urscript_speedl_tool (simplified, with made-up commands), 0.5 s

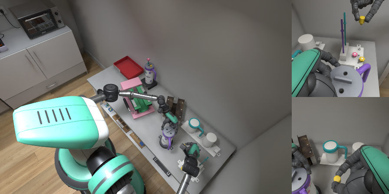R 242 978 350, -31 79 53, 87 0 50, 4, tips 15 33 124, 16 58 125, 7 45 63, -10 43 56, -22 42 51. L 168 1049 477, -18 85 -50, -94 0 33, 52, tips 15 -1 124, 15 -91 125, 6 -44 63, -10 -42 57, -22 -41 51. Base. Camera 1265, 1 81 59, 100 -1 0

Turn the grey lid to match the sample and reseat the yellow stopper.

right: speedl(in_tool([0.000, 0.000, 0.000, 0.00, 0.00, 0.00]), a=5)
right: rq_move(254)
right: set_thumb([0.000, 0.000, 0.000])
right: set_index([0.000, 0.000, 0.000])
right: set_middle([0.000, 0.000, 0.000])
right: set_ring([0.000, 0.000, 0.000])
right: set_little([0.000, 0.000, 0.000])
left: speedl(in_tool([0.000, 0.000, 0.000, 0.00, 0.00, 0.00]), a=5)
left: rq_move(88)
left: set_thumb([0.000, 0.012, 0.000])
left: set_index([0.000, -0.018, -0.001])
left: set_middle([0.000, 0.002, 0.018])
left: set_ring([0.001, 0.003, 0.013])
left: set_little([0.001, 0.004, 0.010])
set_base([0.000, 0.000, 0.000])
